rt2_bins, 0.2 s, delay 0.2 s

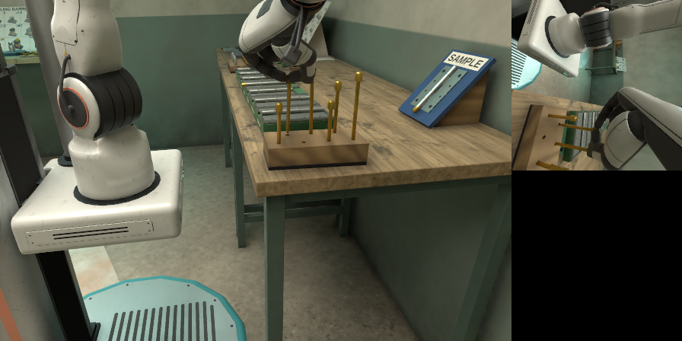R 414 -39 976, 48 52 -71, -72 70 3, 0, tips 25 52 154, 26 80 157, 9 63 91, -14 60 82, -31 59 74. Base. Camera 244 -710 1118, 13 89 -43, 99 -16 -2

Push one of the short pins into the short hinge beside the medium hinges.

0 129 130 126 128 128 128 255 128 128 128 128 128 128 128 128 128 128 128 128 128 128 128 128 128 128
